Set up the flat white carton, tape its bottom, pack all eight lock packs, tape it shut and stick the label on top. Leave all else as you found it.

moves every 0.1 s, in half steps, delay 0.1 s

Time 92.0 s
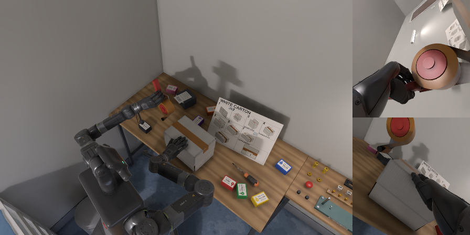C552 R484836447526590534556457571030t555604575i526643597m504653602r482644598l460624584e520792365 L466781513568491573440550562016t504474624i522445623m504441623r487440622l472438610e351814461

R500492497 L498474489502500501500i499507498l501504499
R500462497 L491438474505500503500t505467487i499509496m500502499
R501438498i500498502m501494507e508462506 L486414461507500505500t504468488i499511496
R502424497i501501499m501498502r500501499e508454506 L487416453505500506500
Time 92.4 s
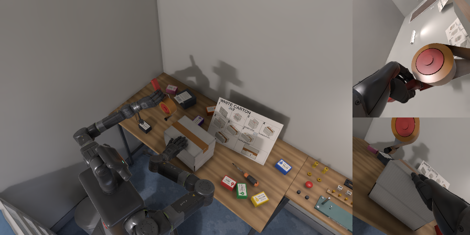C552 R484834447525591532556459572027t555604575i526642598m505649606r483642600l460624584e520791365 L466776512568491573439548563017t506472624i521442625m504439624r488439622l473438610e349810462

R501426496m500505495r499503497e505458506 L488432452504500505500
R500430497m499506493e504464505 L489444453505500503500
R500448497i500501499 L491462464503500502500i499510496r501508497
R500472497 L497480480
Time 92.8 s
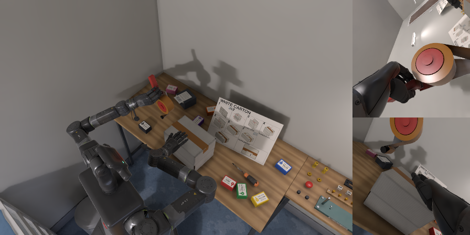C552 R484819447524592531556460572029t555604575i527643597m505652603r482644598l460624584e522781365 L463762502568491573437543565017t506472624i521442625m504440623r488439622l473438610e343797465

Rm500501499 Ll502504499
hold
hold
Lm500501500l501503499
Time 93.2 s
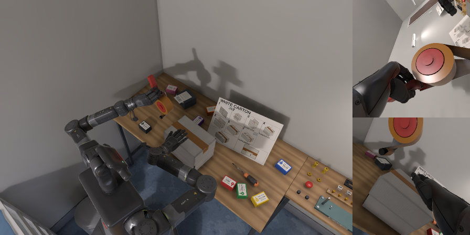C552 R484817447524592531556461573030t555604575i527644597m504653602r482644598l460624584e522781365 L463761501568491573437543565017t506472624i521442625m504440623r488439622l473438609e343796465

hold
L496514522486492500500
L489540566462480502500r500508496
L484564602442470505500m500502499l501502499
L480570611435466505500
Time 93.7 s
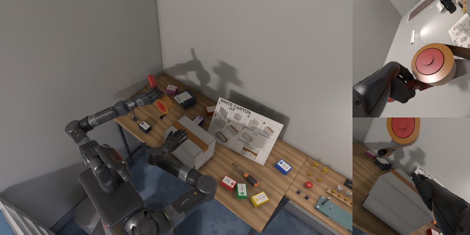C552 R484817447524592531556460573030t555604575i527644597m504653602r482644598l460624584e522781365 L461766509562503578432551552017t506472624i521442625m504439624r488439621l473438609e343797465

L479572605435464508500r501507497
L475572600435464508500l501502500
L474574595437464512500r501507497
L469574591437462512500r501507497l500502500
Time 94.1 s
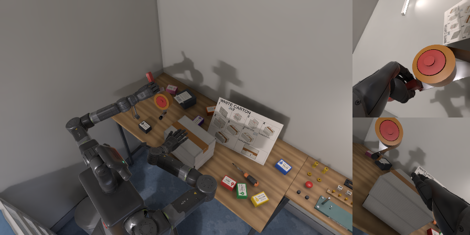C552 R484817447524592531556461573030t555604575i527644597m504653602r482644598l460624584e522781365 L456783531542541581421561510017t506472624i521442625m504439624r488438621l474437609e345790469

L462574588441460514500i500509497e525460527
L455574586442458512500r500506498l499503499e540502524
L452580581442458515500t506468488
L450582577442456515500i499510496l498503499
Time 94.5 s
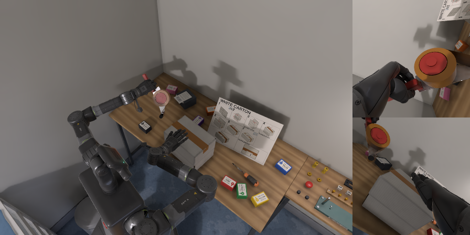C552 R484817447524592531556460573030t555604575i527644597m504653602r482644598l460624584e522781365 L448800548516573566419548466017t506472624i521441625m504439624r488438621l475436609e352788474

L443586572444454516500
L438592569447452516500t505469488i499512495
L436596562452452515500
L436600555457454511500t505470489i500514495m500504499
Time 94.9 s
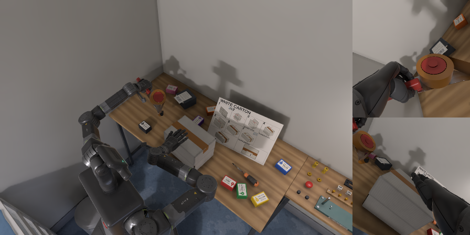C552 R484817447524592531556461573030t555604575i527644597m504653602r482644598l460624584e522781365 L435819561491593535431520430017t507470624i520439626m504438624r488438621l473437609e367795478

L445598542467462506500t505471489l499502500
L457594529477474501500i500515494
L472586515487486498500
L483580507492494494500m501505498r501508497l501504499
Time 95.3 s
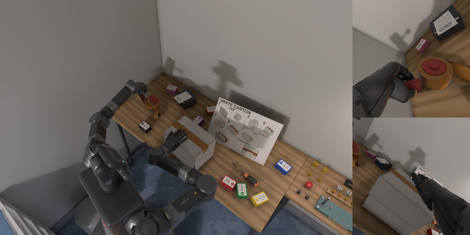C552 R484817447524592531556461573030t555604575i527644597m504653602r482644598l460624584e522781365 L426836568482598512448501415017t507470623i521439626m504437625r487438621l472436609e375798479

L489574505496498492500
L493566503497500490500
L492558501497500490500
L492550501497500488500t504471489i499513496l503505499
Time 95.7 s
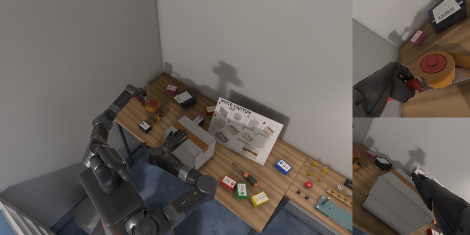C552 R484817447524592531556461573030t555604575i527644597m504653602r482644598l460624584e522781365 L424853570488599505450499414017t507470624i522440625m505438625r488437621l472435609e379803478

L492544501495498487500
L490544503494498484500
L494534501497500488500t501485496i499506498m500502499r500504498l501502500
L496518499499500494500t500499500i500499500m500500501r500499500l499499500
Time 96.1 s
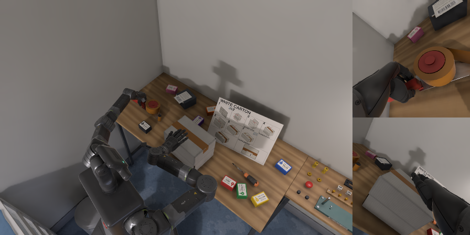C552 R484817447524592531556460573030t555604575i527644597m504653602r482644598l460624584e522781365 L422862570499600500450499413016t507471624i522441625m505438624r488437621l473436609e382805478

Lt500501500i500498500m500498501l499497500
L500500497i500497500m500497500r500498500
Lt501501500i500497500m500497500r500497500l500496500
Lt501502500i500497500m500497500r500497500l500496500
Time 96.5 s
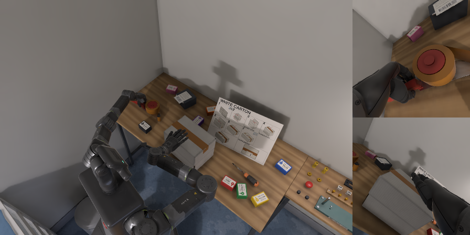C552 R484817447524592531556461573030t555604575i527644597m504653602r482644598l460624584e522781365 L422864570500600500450500413021t507473624i521438625m505436624r488436621l472433609e383805478

Lt504508499i500491500m500492500r500492500l500492500
Lt507512499i500488500m499488500r500489500l500490500
Lt506508500i500490500m499491500
Lt504503501i500494500m499496501
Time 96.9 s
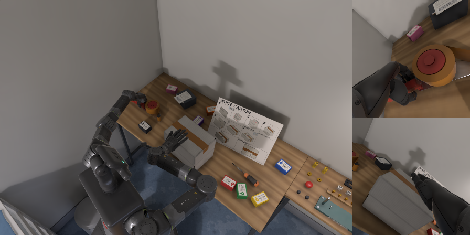C552 R484817447524592531556461573030t555604575i527644597m504653602r482644598l460624584e522781365 L423864570500600500450500413037t511480623i521430625m505428625r488428621l472425609e383805478

hold
hold
L500484497l501500500
L500464497
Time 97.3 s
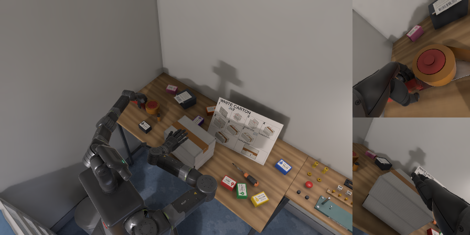C552 R484817447524592531556461573030t555604575i527644597m504653602r482644598l460624584e522781365 L422864570500600500450500413045t515483624i522424625m504424626r488423621l472421609e383805478

L498444496t500499500
L499434494
L500428497
L501424498
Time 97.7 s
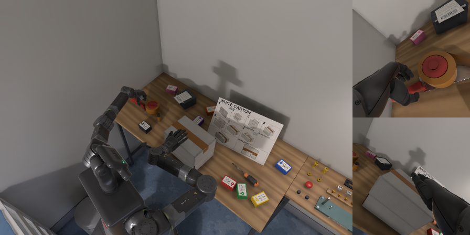C552 R484817447524592531556461573030t555604575i527644597m504653602r482644598l460624584e522781365 L422852570500600500450500413044t515483624i522424625m504424626r488423621l473421609e378802478

L500418497
L501414496
L498428496
L500460497
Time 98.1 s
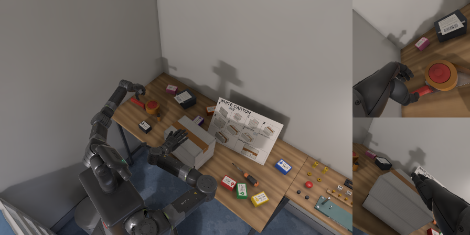C552 R484817447524592531556461573030t555604575i527644597m504653602r482644598l460624584e522781365 L422838570500600500450500413044t515483624i522424625m504424626r488423621l473421609e376797480

hold
hold
hold
Lt501500500
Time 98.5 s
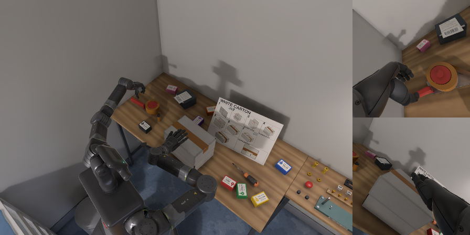C552 R484817447524592531556461573030t555604575i527644597m504653602r482644598l460624584e522781365 L422836571500600500450500413044t515483624i522424625m504424626r488423621l473421609e376797480

L499496494t516494501i500489500m500495501r500499500
Lt542473493i502467496m500474502r499488502l498496499
Lt551451477i504446482m500452496r497464497l495488498
Lt535436460i504452477m500438481r496445484l491470488
Lt503439456r496453480l491466482
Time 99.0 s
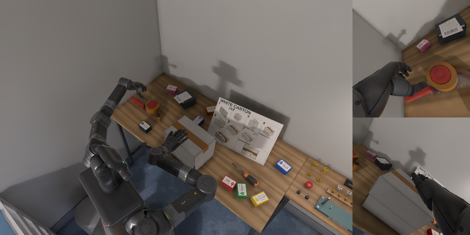C552 R484817447524592531556461573030t555604575i527644597m504653602r482644598l460624584e522781365 L422836570500600500450500413051t565448612i524379616m504386626r486397622l469413608e376797480

Lt487461471i501489490r498475485l493472481
Lt489483487i501492492m501490491r499490491
Lt491495498m501492492r500493493l498493493
R505496493502500504500 L503498490498500496500t494498500
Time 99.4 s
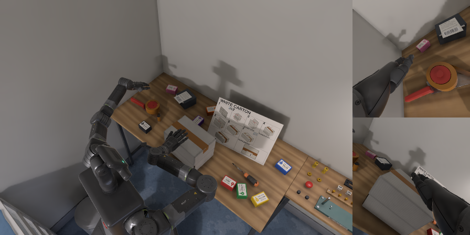C552 R484817447524592531556461573030t555604575i527644597m504653602r482644598l460624584e522781365 L422836570500600500450500413030t561399575i526358599m504350606r483360602l461379588e376797480

R525494471512500514500 L521498454492502477500r500497497e456512486
R550492447525502527500 L542496410484504457500
R566494432535502537500e567540366 L555496379480506446500t500499499
R569500434539500542500e556548346 L559496373478506442500
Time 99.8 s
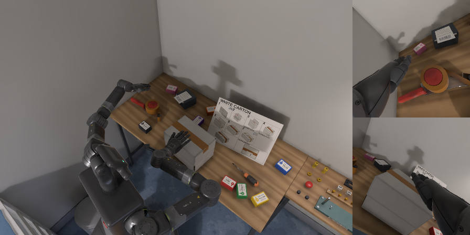C552 R489816442514590540562460568030t555604575i527644597m504653602r482644598l460624584e531786350 L428837560517598494449503414031t555397575i527356597m505346602r483355598l460377585e364800475

R570510444542498545500e538552340 L559500373476506441500
R566518456542498545500 L560502375474506440500
R560526467542498545500 L560504375474506440500
R555532478543496543500 L558504377474504440500
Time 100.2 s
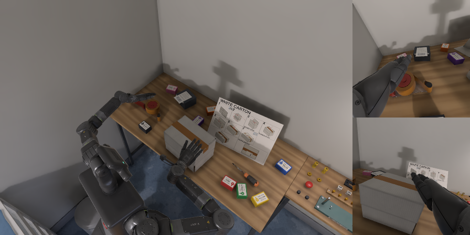C552 R502818433489577563572463558030t555604575i527644597m504653602r482644598l460624584e535796320 L441836535552583479448511415030t555396574i527356597m505346602r483355598l460377585e353811464

R552542486544496541500 L560504375474504440500
R546546494544494541500 L561504377476506441500
R536550504545494540500e437600447 L564506376476506441500
R529552511548494539500e409626469 L564508376478506442500
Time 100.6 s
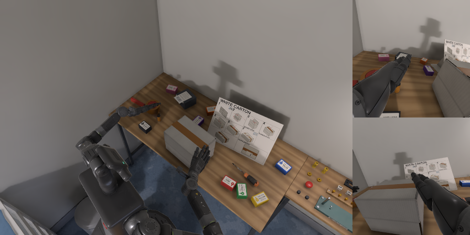C552 R510825431468550581580469551030t555604575i527644597m504653602r482644598l460624584e527812304 L454836511578553466451518415030t555396574i527356597m505346602r483355598l460377585e355830447

R517550514546494535500 L561506384478506445500
R510546514546496533500 L560506388478506448500
R501538513545500530500 L562506387478506448500
R491538506547502531500e268628570 L565508382478506445500e587556375
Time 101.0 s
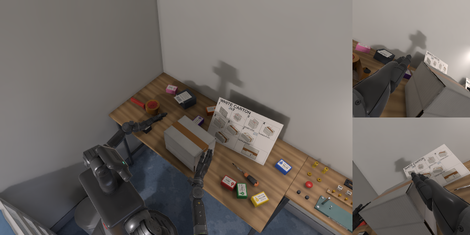C552 R513832435457515589585473546030t555604575i527644597m504653602r482644598l460624584e499840306 L466836489589516458455522413030t555396574i527356597m505346602r483355598l460377585e367845424

R490526500538504522500e323576565 L550504410484504457500e561532411
Re406530538 L525502454
hold
R502496501502502501500
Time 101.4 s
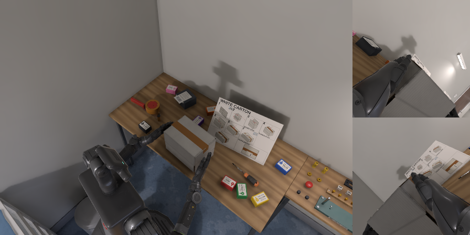C552 R512836435458492590589475539030t555604575i527644597m504653602r482644598l460624584e476849314 L474836474589491456459525412030t555396574i527356597m505346602r483355598l460377585e375850413

hold
hold
hold
hold
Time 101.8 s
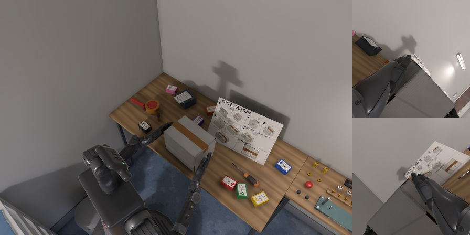C552 R512836435459491591589476538030t555604575i527644597m504653602r482644598l460624584e475850314 L474836475589491456459525412030t555396574i527356597m505346602r483355598l460377585e375849413

R503498502 L503500500498500499500
L503500502
hold
hold
hold
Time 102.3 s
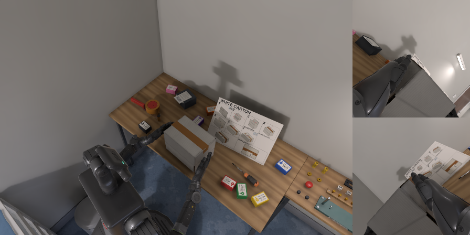C552 R512836436459491591589476538030t555604575i527644597m504653602r482644598l460624584e475850314 L474836475589491456459524412030t555396574i527356597m505346602r483355598l460377585e375850413

R486500512 L512498484500496500500e493500493
R473500527502504501500 L522498469500492500500e489500485
R463500535 L530498458498490499500e489500477
R463494535499506504500 L529492467497492500500e484498491
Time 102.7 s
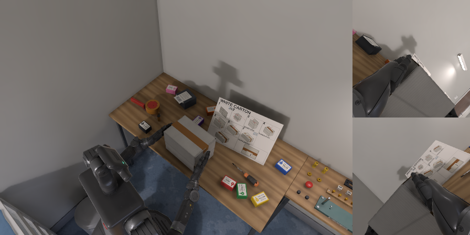C552 R508836440460490591590476536030t555604575i527644597m504653602r482644598l460624584e471850318 L477836471591490459463524410030t555396574i527356597m505346602r483355598l460377585e374850411

R464466533491512513500 L516468494489504512500e454482553
R460434535482518522500 L504438525482516522500t499500500e427458622
R461420534477518528500e590480501 L502424538476524530500t499500501i500502503m499503503l500501501e417428667
R468428531475514531500i501497504r501496504l500499501e597474523 L506428536474522533500t501501502i500503503m499503504e428408672
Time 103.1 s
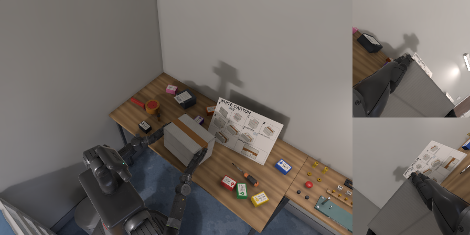C552 R503827445474495596596491526032t555604574i526646594m504656598r482648594l460625583e477849319 L478827474590496456457510410031t555395573i527354594m505345599r482353595l460377585e362843428

R476436530473510535500m500496505r501496505e578472546 L509434531473520535500m499504504r500503503l500499499e448394659
R486442530472504536500e572468561 L514440525473516537500t500501502m500504505l500500499e470392641
R496446526472500539500m500495506e563464570 L520446520472514539500t500501501i501503503r500503504l500501500e502416607
R503452527472498539500r501495506l500498502e558460574 L526452516471510541500t501501501m500504505e528440581
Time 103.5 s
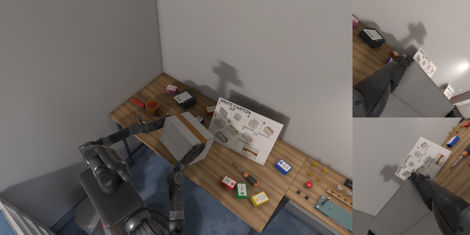C552 R502817450482507598597518517032t555604574i527646594m504656599r482647595l460624584e489844329 L479817481585507448450483415031t555396574i526355595m504345600r482354596l460377584e355824454

R516456529469494544500m500494507r501494507e570446577 L534458514466506547500t500501501m500505506l500501501e550450575
R537466531460486555500i501497504l500498502e604416575 L546466511458500556500i501503504
R560478533455480563500i501496504m500493508r501494507l501498502e633384561 L560480506450492563500m500506506r500503503
R577498533452476567500m500493509r501493507e625374548 L570500501446488565500t500500501m500506507
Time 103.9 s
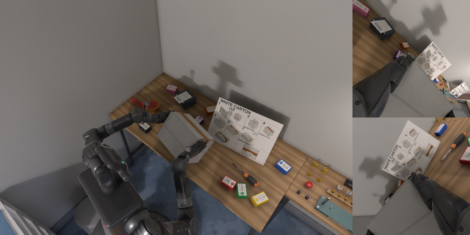C552 R509812455474525593584553509032t555604574i527645595m504655599r482647596l460623585e506831342 L486812485582522447465446423031t555396574i527355595m504345600r482353596l460377584e367814468

R582514534452474567500m500492509r501493507l500498502e597376543 L574518499447486563500t501501501i500504505m500506507r500504504
R574530534456476562500i500495505m500494507r501493507l500498503e556398552 L569538500450488556500t500500501r500505505
R563538533463480552500i500495505l500499502 L560546501455490546500i500505505m500507507r500505506l501501502
R541542529473484542500i500495505r501493507l500499501 L548550502463494535500
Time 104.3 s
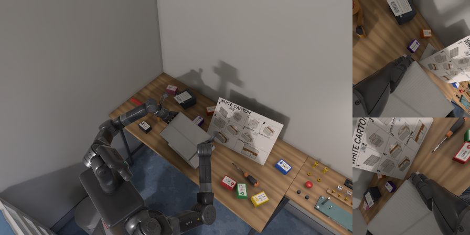C552 R523818459454538580560580497030t555604575i527643596m505654601r482645597l460622586e519814348 L496817487577536447496420440031t556396575i527356596m505346601r482355596l460377585e385810475

R521538525481490530500 L534542500471498523500m499506507l500500501
R506528519490494520500r501493507 L522532496481500513500i500504505
R500518507m500495505r500494507 L510522497489502502500i500505505m499506507l500499499
R509506484514496505500 L487510505495504489500i500504505m499505506l500499498
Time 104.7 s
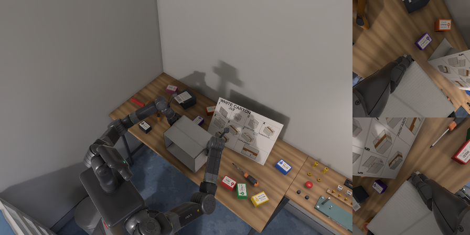C552 R529826462444541572547587487030t555604575i527643597m505654602r483644598l460621586e518805358 L501826490573540444512413453030t556396575i527356597m505346602r482355598l460377586e399809475

R517500463526494499500i500496505m500495505l500501499 L468502514502506477500m499505505r500504504
R514502453538494485500m500495505r501496505 L456502510514506463500t500500499m499505505
R504508454545494471500i500502498m500500499r501500500 L454506502527506455500i500499499m500502501r500498498l499499499
R489512457554494460500i500504496m500504496r500504495l500501499 L458512487540506448500i500497496m501496496r500496496
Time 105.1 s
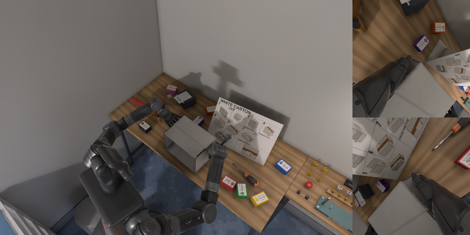C552 R531827456443532576552585503025t555604575i527639602m505648607r483639604l460622586e519812349 L495827492576531443496415448025t555396575i527360601m504352608r483359602l461378587e391812474

R482514460558494453500i500504496m500505495r499504496 L462514480548504443500i500497496m501495494l499498498
R475518463561496450500r499504495e457578398 L465518473550504440500l500498498
R474524464559498449500 L467520471552502441500i500499499m500498498
R472528467555500451500 L471526469550500444500
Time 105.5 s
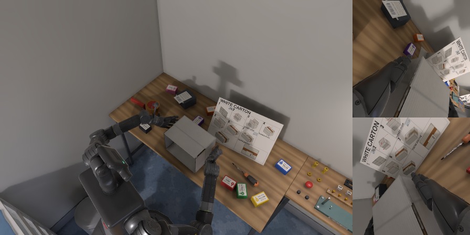C552 R527830449449517584577553536030t555604575i527643597m505653602r482643600l460623585e512831326 L488830488584517449464447423030t556396574i527357597m504347602r483355598l460376584e367823462

R472532470550502454500r500499500 L474530467546496449500
R473530476542504461500r500499500 L479530470539496459500l500501501
R478528479534504466500r500504495 L483528476533494467500
R480524483530504472500 L487526481528494471500l500501501e516570408
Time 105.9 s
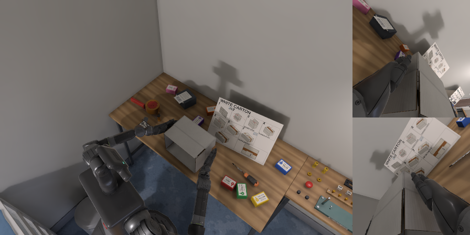C552 R522835444453506588587518545030t555604575i527643597m505653602r483639604l460623585e503838316 L483836482588506454455482412030t556396574i527357597m504346602r483355598l460377585e360831449

R482524484529504474500 L488524479527496473500e542584380
R478528482531506471500 L487526476531496471500
R475532480536506464500 L484530471537496465500
R474534479537504462500 L482534470540496462500
